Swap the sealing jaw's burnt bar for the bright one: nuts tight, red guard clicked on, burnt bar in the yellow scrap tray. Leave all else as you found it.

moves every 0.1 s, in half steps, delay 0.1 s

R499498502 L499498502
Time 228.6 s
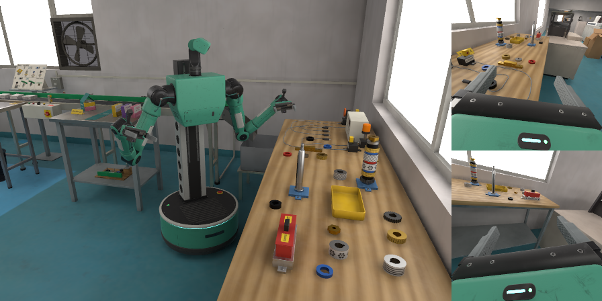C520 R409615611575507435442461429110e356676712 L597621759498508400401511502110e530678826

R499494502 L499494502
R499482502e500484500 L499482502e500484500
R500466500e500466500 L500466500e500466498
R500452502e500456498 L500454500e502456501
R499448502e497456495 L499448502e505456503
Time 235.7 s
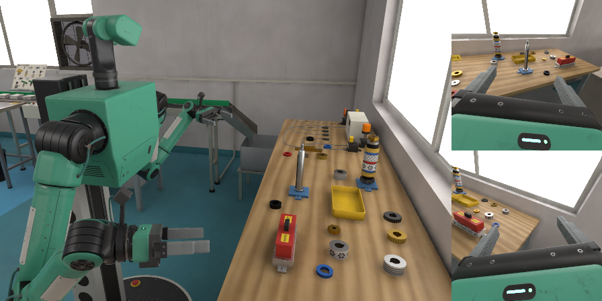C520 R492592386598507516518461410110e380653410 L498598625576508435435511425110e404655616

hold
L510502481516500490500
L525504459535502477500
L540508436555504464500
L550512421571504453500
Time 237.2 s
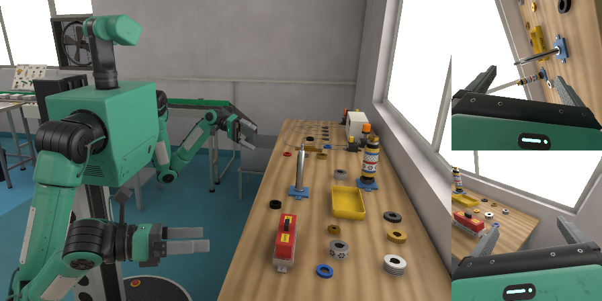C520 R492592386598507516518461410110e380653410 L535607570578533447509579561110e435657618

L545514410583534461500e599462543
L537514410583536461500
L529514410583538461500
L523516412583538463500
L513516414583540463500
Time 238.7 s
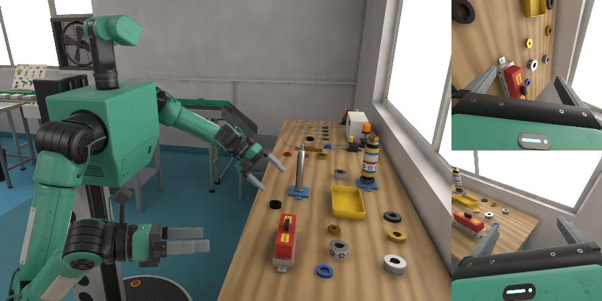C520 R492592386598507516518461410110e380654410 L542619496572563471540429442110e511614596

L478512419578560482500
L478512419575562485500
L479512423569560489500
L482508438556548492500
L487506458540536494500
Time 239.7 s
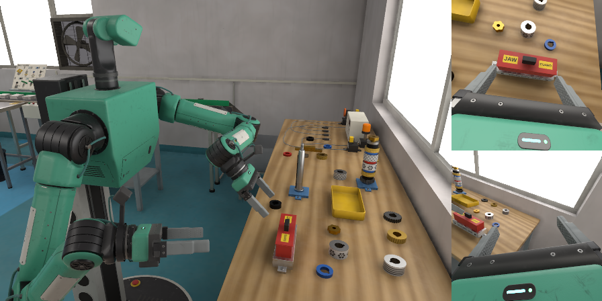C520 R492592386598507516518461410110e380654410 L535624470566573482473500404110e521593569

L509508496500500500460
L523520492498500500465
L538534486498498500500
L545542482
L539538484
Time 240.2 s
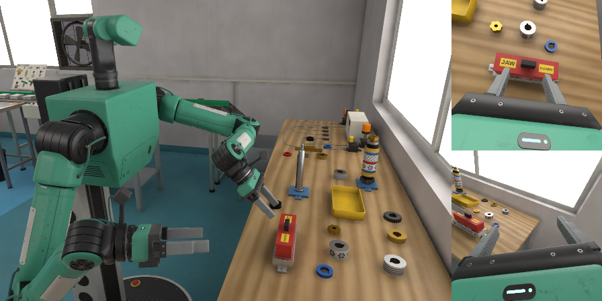C520 R492592386598507516518461410110e380654410 L542630467566573483474500403062e520595567

L530530488
L523526494
L518522498
L508512500
L502502501
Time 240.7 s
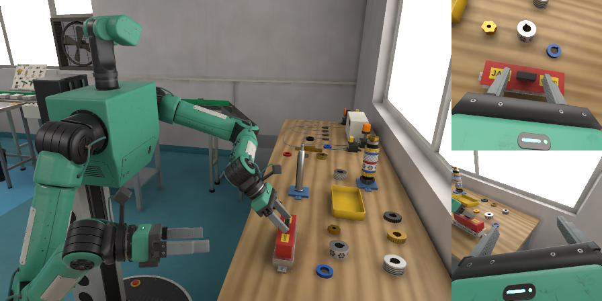C520 R492592386598507516518461410110e380654410 L550638464566573483474500403062e519598566

hold
L499498502500498500460
L499498502500500500460
L499498502500500500460
L498496500500500500490
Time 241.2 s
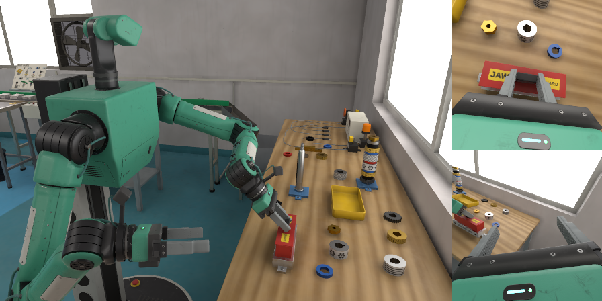C520 R492592386598507516518461410110e380654410 L550639464566573483475500403035e519598566

L498496500500500500490
L498496500500500500490
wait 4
L498484500
L498468500
L498450500
L497446505
L506436515
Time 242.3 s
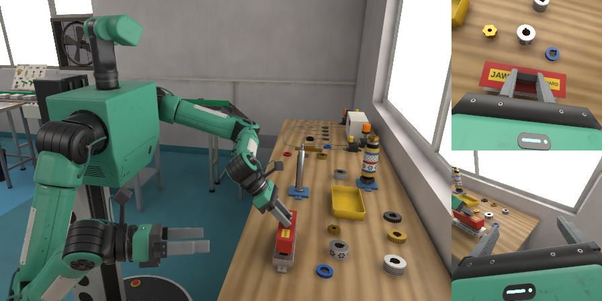C520 R491592386598507516518461410110e380654410 L549632464566573483475500403035e521594565

L517422529
L532428552
L542440570500498500500
L549446579
L549448579500496500500
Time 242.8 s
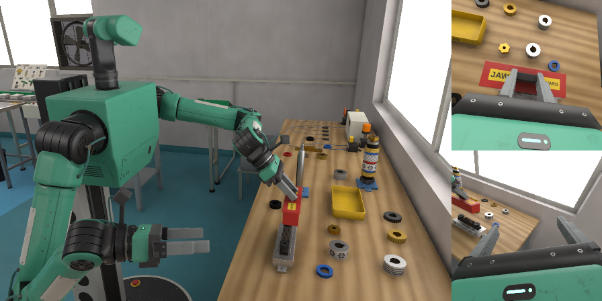C520 R492592386598507516518461410110e380654410 L558614476566573483476500403035e523584579

L551448578
L551448578
L549448579500498498500
R500498506500500502460 L548448577
R509506520506500509460 L548448577500496500500
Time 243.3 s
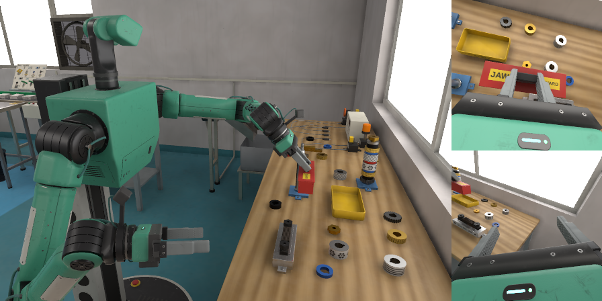C520 R492592386598508516518461410109e380653409 L572600497567573485478500403035e522577597

R524514539511502518460 L549446579
R542526560518504531465 L549448579500498500500
R552532578524506539500e556488469 L547452581500498500500
R556536585525508543500e578492472 L542454586
R554536585525512543500e593490477 L537458590500496498500
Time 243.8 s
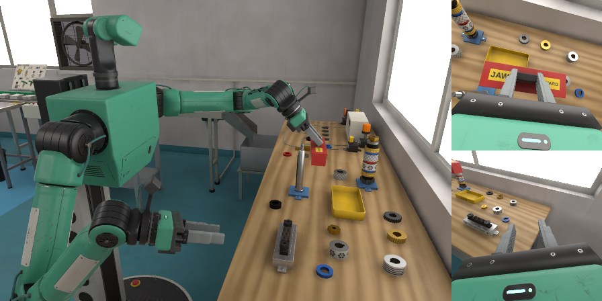C520 R502599401594530516522481404043e391651403 L586586519567573486480500402035e518571613

R552536586525514543500e608490487 L530462594
R552536586523516544500e620488501 L524466597500498500500
R554536583521518544500e626486516 L519472600500498500500
R554536585521520544500e619476513 L513478602500496500500
R552534586521522542500e608458494 L505486604
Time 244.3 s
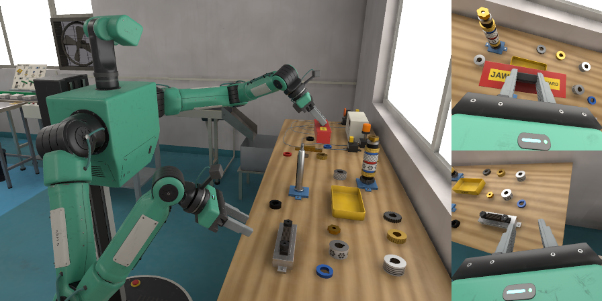C520 R518610424576563512508510401043e423647404 L593578546567573488482500402035e510568629

R550534584518524541500e601446483 L501488603500498500500
R550534582517526541500e603440491 L497490602500498500500
R550534582515528542500e604438505 L495494602
R550534584513528542500e603436517 L495494602500496500500
R550534584510530541500e600434529 L493494603
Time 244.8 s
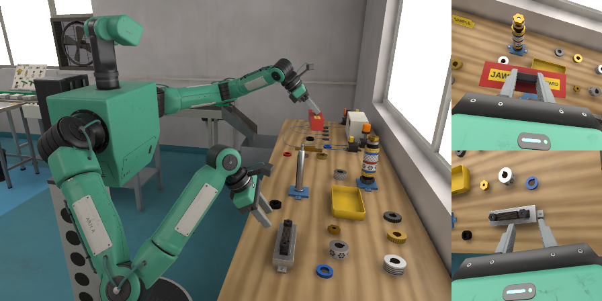C520 R533620447548587508476522405043e451631404 L594576575567573489484500401035e497568647

R550532582508532539500e597432540 L493494603
R548530583506532540500e593430549 L495494602500498500500
R546530583503532538500e588428556 L494494600500496500500
R544528578503532536500e582426562 L495494594
R536520561501526529500e564436556 L494494576
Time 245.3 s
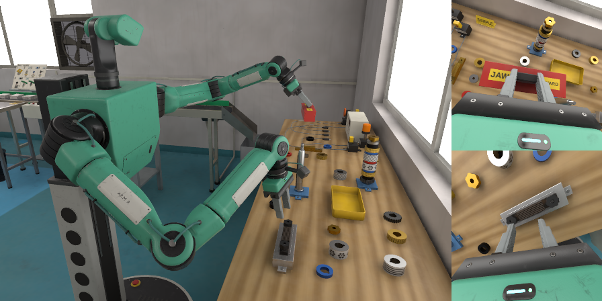C520 R547630470513599501442508419043e476611417 L593575604567573491487500401035e483567659

R525514543501518520500e545452547 L494494551501498498500
R512506522502510510500e523476527 L496494524
R501500506 L497494505
hold
R498498499
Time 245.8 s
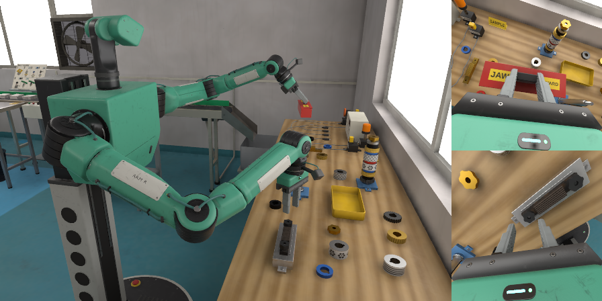C520 R552632478500600500432500427043e482605423 L592575614568573492488500401035e479567661

hold
hold
R496498499 L495496497
R496496499 L493494498
L493494498500500500500
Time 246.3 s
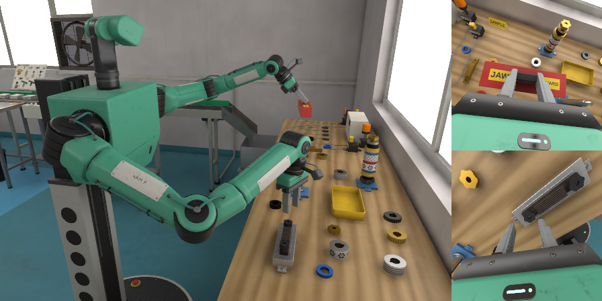C520 R552632478500600501432500427043e482605423 L592575614568573492488500401035e479567661

hold
L498496499
hold
R495508497
R493522498e500494490
R491534498e498488482
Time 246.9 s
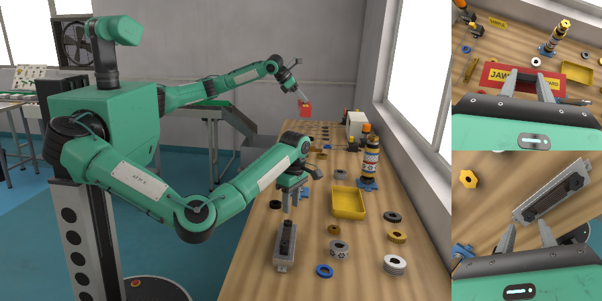C520 R551634478500600501432500427043e481605422 L592575614568573492488500401035e479567661

R491538496e498488482
R493536496500500500500e497496488
R495526497
R496518499
R498514499
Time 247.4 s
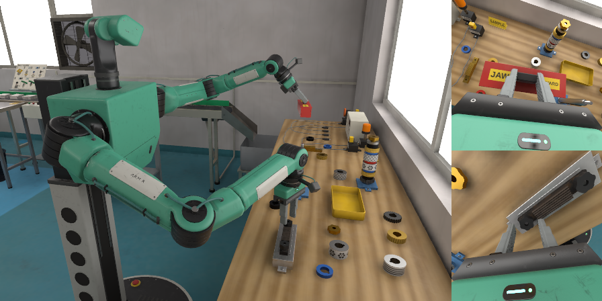C520 R550643478500600500432500427043e480605418 L592575614568573492488500401035e479567661

R498510499
R498504499
hold
hold
R498498499
R498494499500500500460
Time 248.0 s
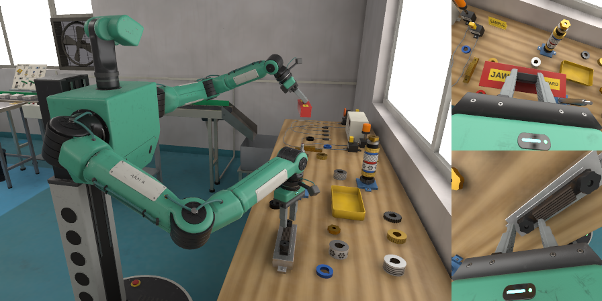C520 R550645478500600500432500427043e480605419 L592575614568573492488500401035e479567661

R498494499500500500460
R498496499500500500461
hold
R496498499500492500500
R496498499500456498500
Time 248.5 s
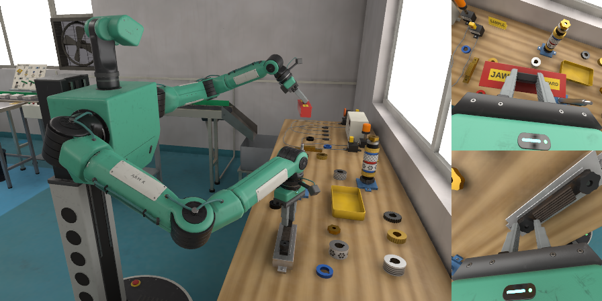C520 R550645478500600500433500425027e480605418 L592575614568573492488500401035e479567661

R496496499500416498500
R496496499500398500500
R496496499500394500500
R496496499500394500500
R498496499500394500500
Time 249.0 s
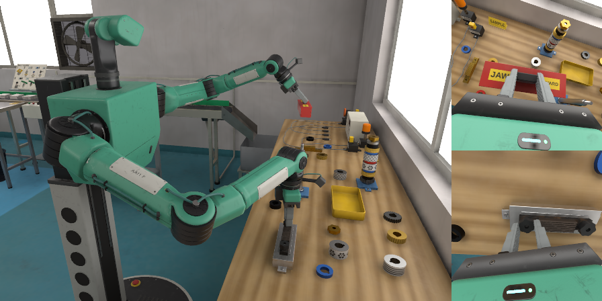C520 R550645478500600500518500402027e481599415 L592575614568573492488500401035e479567661

R498496499500396500500
R498496499500396500500
R498496499500396500500e504486501
R498496499500396498500
R498496499500396498500
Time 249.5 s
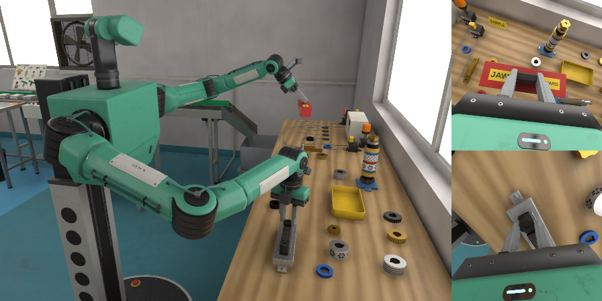C520 R550645478500600501593500462027e482594414 L592575614568573492488500401035e479567661

R498496499498396499500
R498496499498394499500
R498496499500394498500
R498496499500396498500
R498496499500396498500
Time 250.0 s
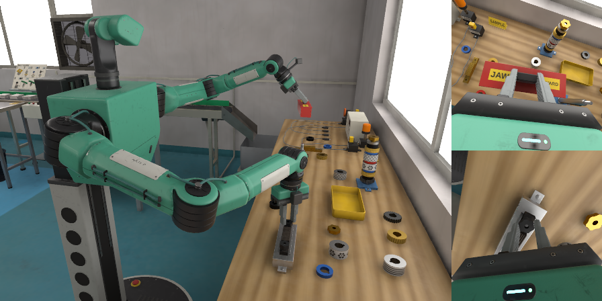C520 R550645478500600500582500558027e483589413 L592575614568573492488500401035e479567661

R498496499500396500500e503494503
R498496499500396500500
R498496499500396500500
R498496499500396500500
R498496499500396500500
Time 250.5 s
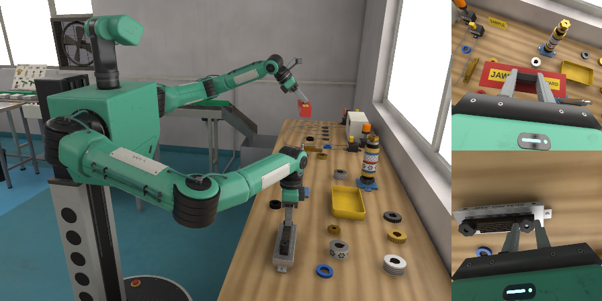C520 R550645478500600500496500600027e484586413 L592575614568573492488500401035e479567661

R498496499500402500500
R498496499500440498500
R498496499500480498500
R498496499500496500500
hold
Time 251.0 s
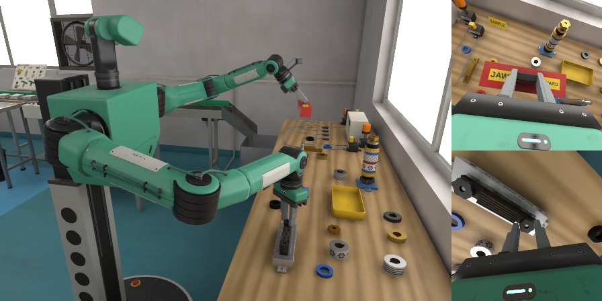C520 R550645478500600500451500587027e484584412 L592575614568573492488500401035e479567661

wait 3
R498494499
hold
hold
R498494499500522500510
R498494499500548500500
R496496499500574500500
R496500499500592500500
